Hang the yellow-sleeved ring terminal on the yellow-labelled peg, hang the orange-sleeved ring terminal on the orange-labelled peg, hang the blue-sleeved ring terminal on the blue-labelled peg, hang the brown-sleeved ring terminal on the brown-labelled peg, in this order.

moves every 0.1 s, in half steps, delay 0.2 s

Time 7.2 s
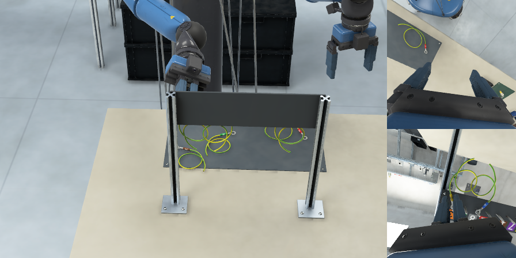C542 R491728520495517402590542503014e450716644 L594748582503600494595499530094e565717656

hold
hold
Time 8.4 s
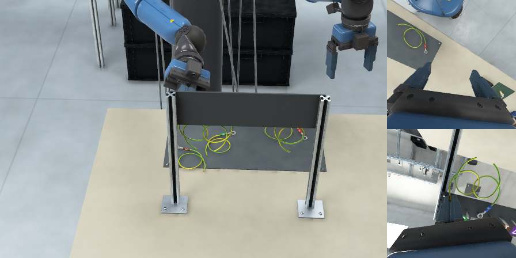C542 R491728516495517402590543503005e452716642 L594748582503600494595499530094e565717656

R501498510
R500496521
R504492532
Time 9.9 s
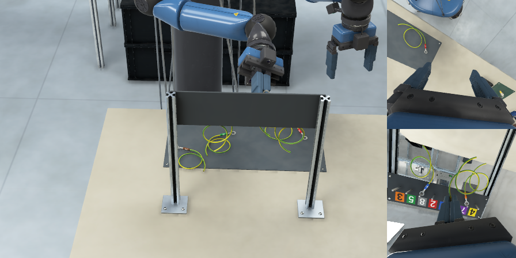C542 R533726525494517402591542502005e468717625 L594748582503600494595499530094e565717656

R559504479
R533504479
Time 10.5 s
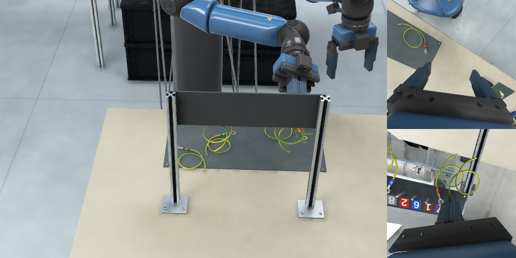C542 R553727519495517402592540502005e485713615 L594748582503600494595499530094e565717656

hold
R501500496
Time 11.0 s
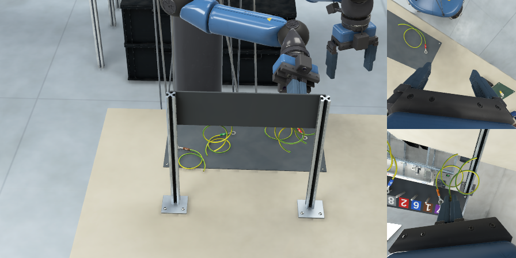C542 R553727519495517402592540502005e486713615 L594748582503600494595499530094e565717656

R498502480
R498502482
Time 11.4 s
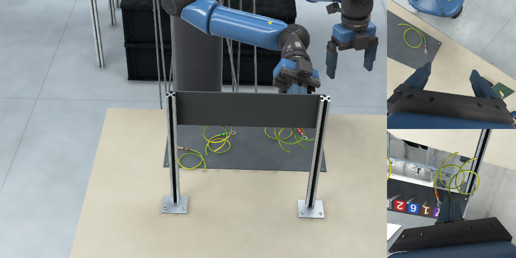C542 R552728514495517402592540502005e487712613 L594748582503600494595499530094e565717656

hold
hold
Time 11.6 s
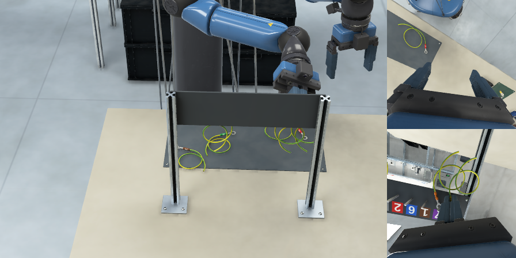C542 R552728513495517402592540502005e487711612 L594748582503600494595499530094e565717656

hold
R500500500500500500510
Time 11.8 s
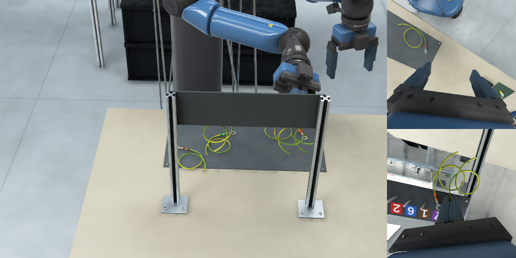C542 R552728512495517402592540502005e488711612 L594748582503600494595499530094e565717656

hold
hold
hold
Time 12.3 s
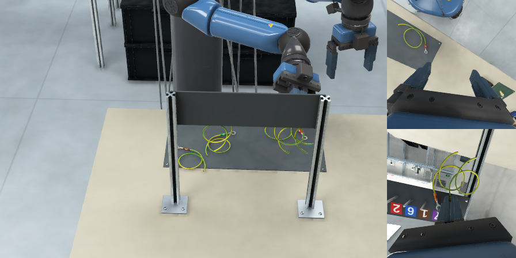C542 R552729512495517402592540502007e488711612 L594748582503600494595499530094e565717656

R500498506
R501496516
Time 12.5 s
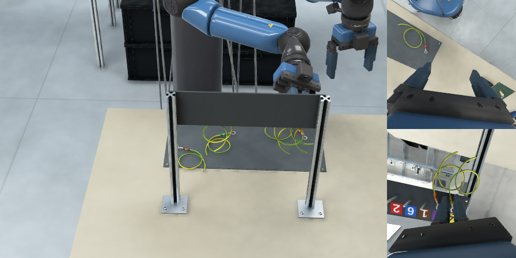C542 R552728512495517402592540502015e488711612 L594748582503600494595499530094e565717656

R499494530
R497492543
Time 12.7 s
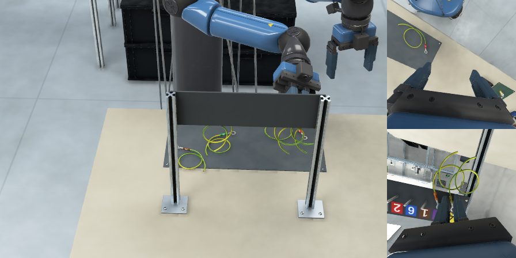C542 R552728513495517402592540502015e487711612 L594748582503600494595499530094e565717656

R485494545501500502510
R467496534499500504500
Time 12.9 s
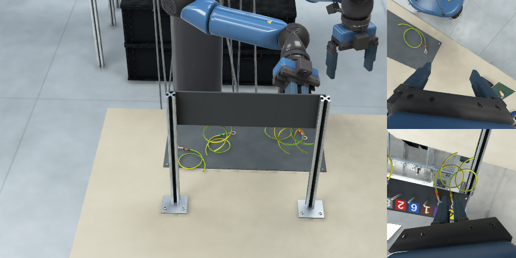C542 R552728517495517402592540502015e486712614 L594748582503600494595499530094e565717656

R460498519499500504513
R466500506
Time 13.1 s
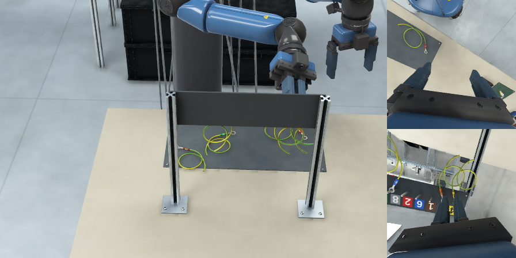C542 R550727522495518402591541503015e483713617 L594748582503600494595500530094e565717656

R479500500501500502500
R492500500
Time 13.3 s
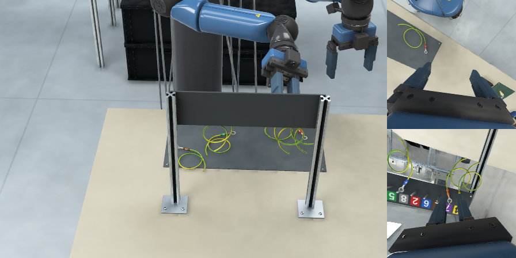C542 R547727523495517402591542503028e479715619 L594748582503600494595500530094e565717656

hold
hold
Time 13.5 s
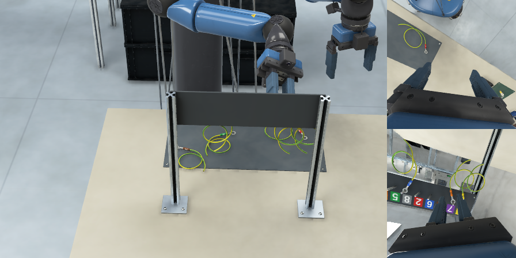C542 R544727523495518402590543503028e477715620 L594748582503600494595499530094e565717656

hold
R498502488500500500486
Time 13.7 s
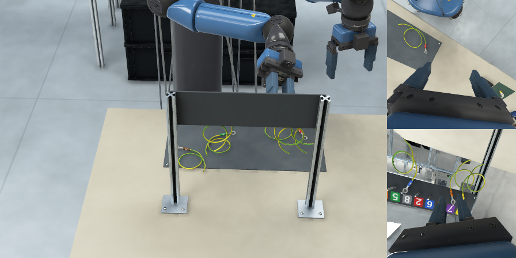C542 R544727523495518402590543503028e477715620 L594748582503600494595499530094e565717656

R498504473
R499504463
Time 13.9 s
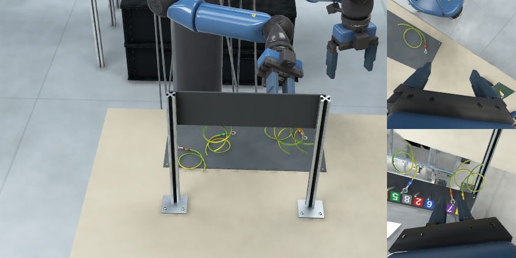C542 R544727523495518402590543503028e477715620 L594748582503600494595500530094e565717656

R498506459
R499506463498498501500
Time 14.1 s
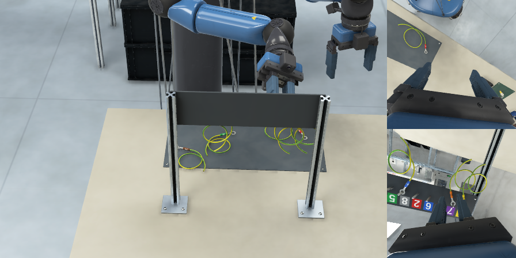C542 R544727520495518402590543503028e478715619 L594748582503600494595499530094e565717656

R498504473
R498500488500500500500
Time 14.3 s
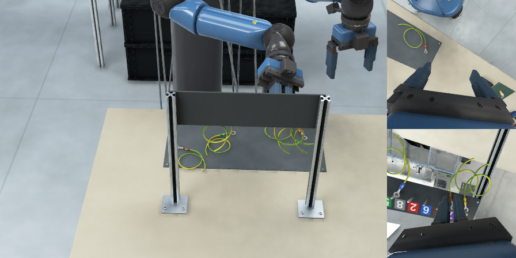C542 R543728516495518402590543503014e479714617 L594748582503600494595499530094e565717656

hold
R500500500
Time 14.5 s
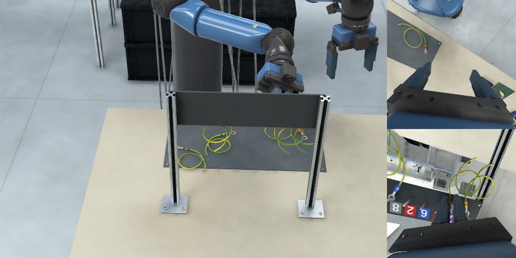C542 R543729512495517402590543503014e480714616 L594748582503600494595499530094e565717656

R500500500500500500486
hold
hold
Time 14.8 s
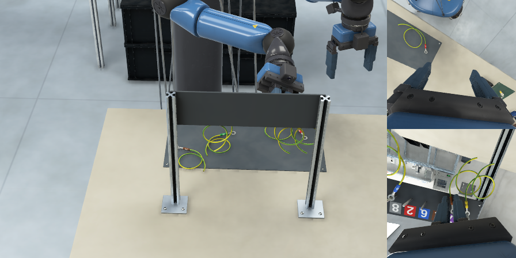C542 R543729512495517402590543503014e480714615 L594748582503600494595499530094e565717656

hold
hold
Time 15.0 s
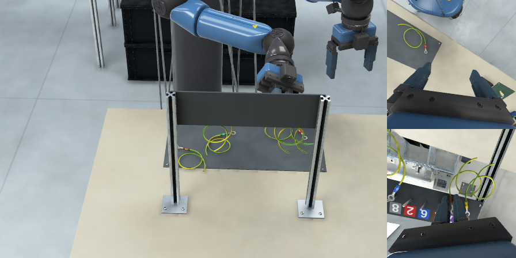C542 R543729512495517402590543503014e480714615 L594748582503600494595499530094e565717656

hold
hold
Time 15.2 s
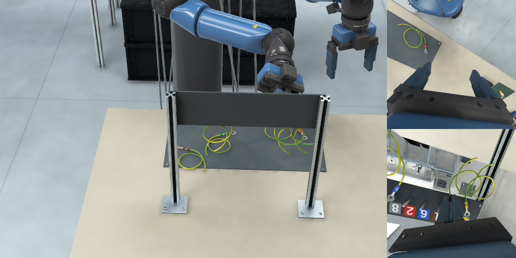C542 R543729512495517402590543503005e480714615 L594748582503600494595499530094e565717656

hold
R501498510
R501494523
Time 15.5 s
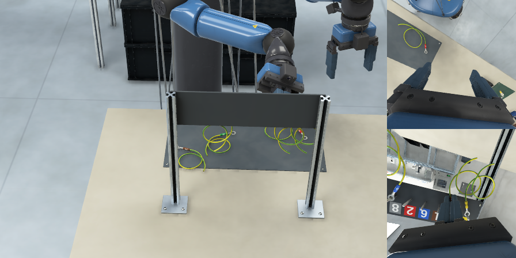C542 R543729512495517402590543503004e480714615 L594748582503600494595499530094e565717656

R498492534
R490492543
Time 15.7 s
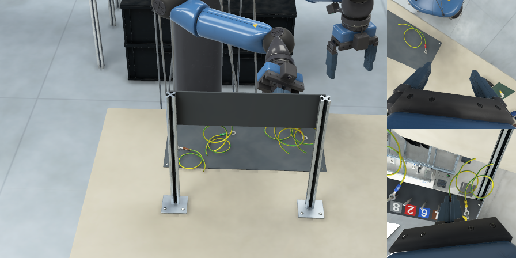C542 R544728514495517402590543503004e480714616 L594748582503600494595499530094e565717656

R471492541
R443492533
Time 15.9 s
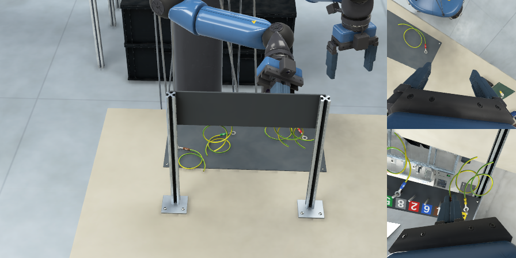C542 R543728517495517402590543503004e479715617 L594748582503600494595499530094e565717656

R417496522499500498500
R397498514
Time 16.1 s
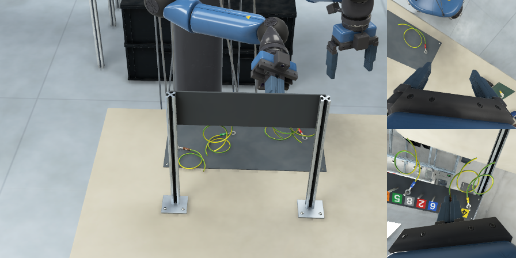C542 R539727522495517402590543503004e475716620 L594748582503600494595500530094e565717656

R387500508499502498500
R385500507
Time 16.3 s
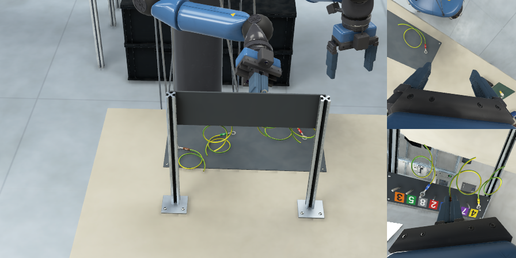C542 R529726524496518402590542503004e467717625 L594748582502600494595500530094e565717656

R390500505499502498500
R398500503
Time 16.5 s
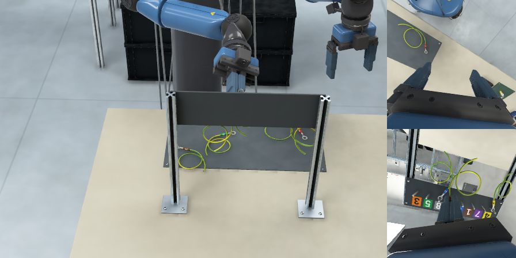C542 R516727525495518402591542503004e458717631 L594748582503600494595500530094e565717656

R415502495499500498500
R436502489
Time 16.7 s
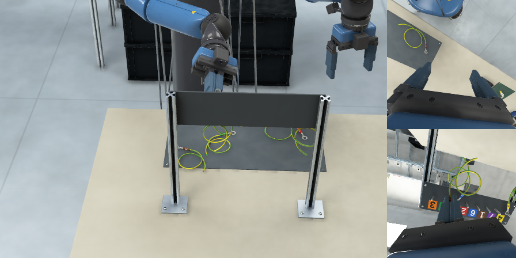C542 R507727525495518402591541503004e451717638 L594748582503600494595500530094e565717656

R461502483497502499500
R484504482
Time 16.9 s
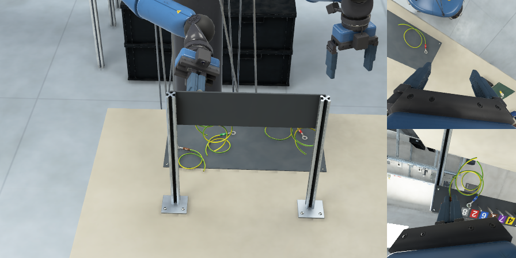C542 R495727524496518402591540503004e448715644 L594748582503600493595500530094e565717656

R496502489
R499500496
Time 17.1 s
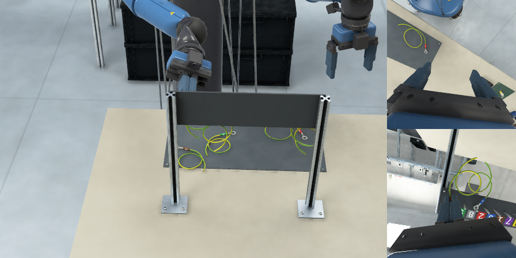C542 R491727522495517402592540502004e448715646 L594748582503600494595499530094e565717656

hold
hold
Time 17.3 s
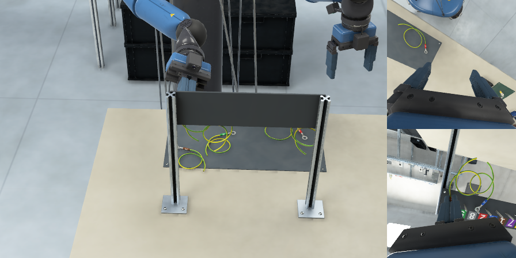C542 R491727521495517402592540502004e449715645 L594748582503600494595499530094e565717656

hold
hold
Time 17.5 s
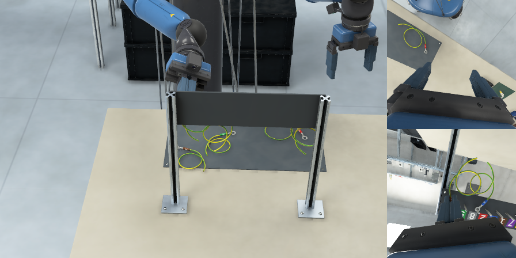C542 R491727521495517402592540502004e449715645 L594748582503600494595499530094e565717656

R500500494
R502502487
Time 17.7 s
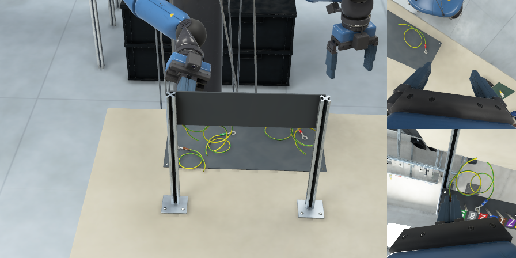C542 R491727522495517402592540502004e449715645 L594748582503600494595499530094e565717656

R501502483
R500502479
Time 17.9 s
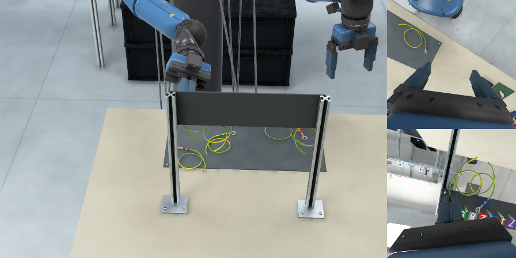C542 R491727521495517402592540502004e449715645 L594748582503600494595499530094e565717656

R498502482
R497504484
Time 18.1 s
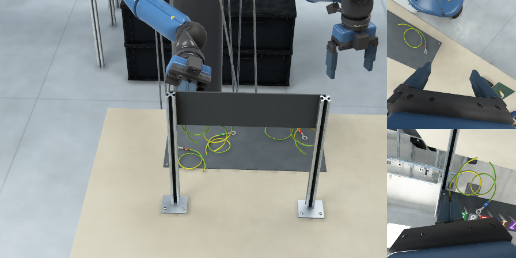C542 R491728518495517402592540502004e451716644 L594748582503600494595499530094e565717656

R498504488
R500502492
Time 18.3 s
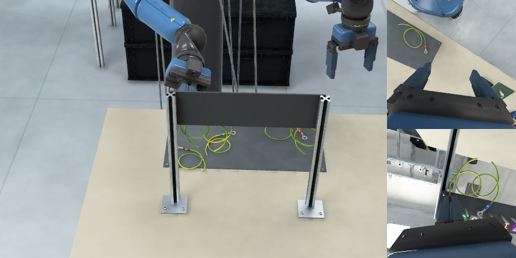C542 R491728516495517402592540502004e452716642 L594748582503600494595499530094e565717656

hold
hold
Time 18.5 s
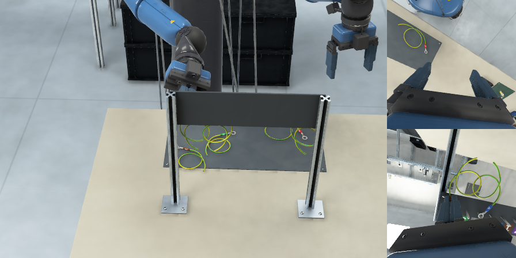C542 R491729515495517402592540502004e453716642 L594748582503600494595499530094e565717656

hold
hold
R500500500500500500510
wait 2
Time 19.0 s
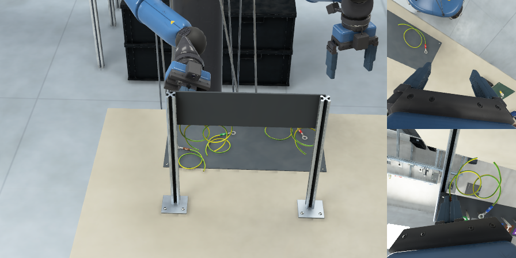C542 R491729515495517402592540502004e453716641 L594748582503600494595499530094e565717656

hold
hold
hold
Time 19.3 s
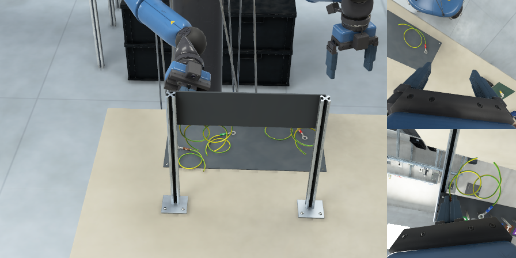C542 R491729515495517402592540502008e453716641 L594748582503600494595499530094e565717656

R500498506
R500496515
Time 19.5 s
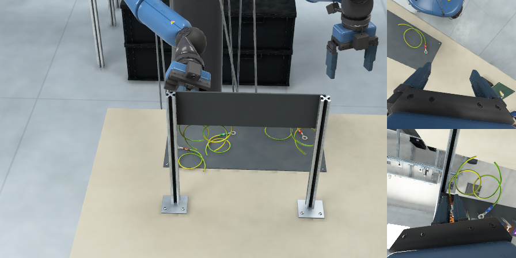C542 R491729515495517402592540502014e453716641 L594748582503600494595499530094e565717656

R501494525
R505492534
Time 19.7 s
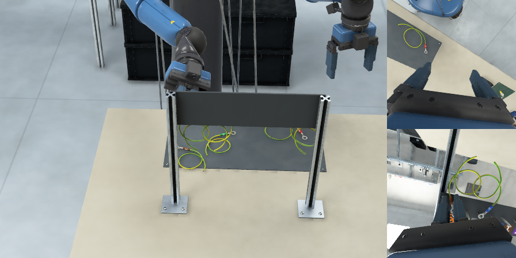C542 R491729515495517402592540502014e453716642 L594748582503600494595499530094e565717656

R510492539500502492500
R519494534498504482500
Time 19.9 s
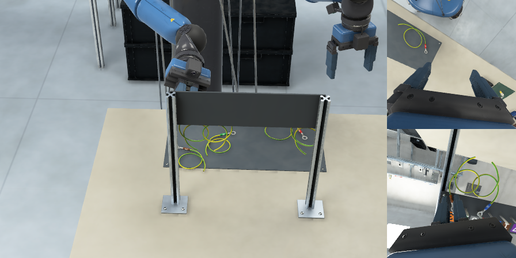C542 R491728518495517402592540502014e451716643 L594748582503600494595499530094e565717656

R531496524499504471505
R540496515498506461500
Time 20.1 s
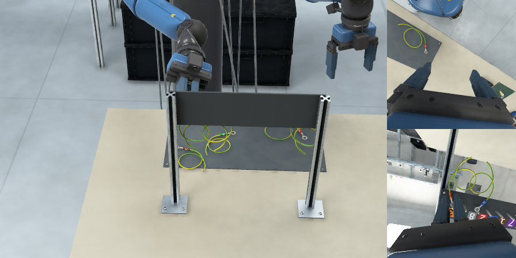C542 R492727522495517402593538502014e449715645 L594748582503600494595499530094e565717656

R549498508498508453508
R551500503496510449500
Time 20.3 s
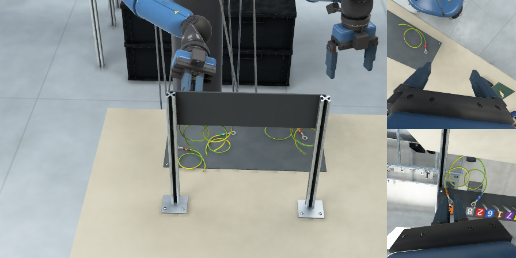C542 R495727525495517402596527500014e447715645 L594748582503600494595499530094e565717656

R550500499496510449503
R546500500497508451500
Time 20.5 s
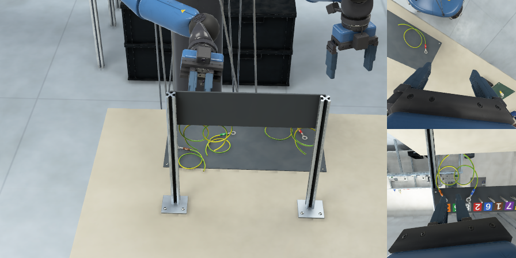C542 R501727526495517402599509497022e448716642 L594748582503600494595499530094e565717656

R540500500499506456500
R533500498499506465500
